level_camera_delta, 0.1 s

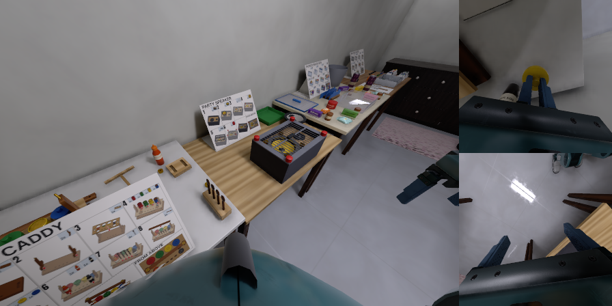R 474 322 194, 0 100 0, -100 0 4, 110. L -613 540 -109, 0 100 0, 15 0 -99, 14. Base. Camera 605, 0 67 74, 100 0 0

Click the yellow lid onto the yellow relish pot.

R500500500 L497446522500500500486 B500500500
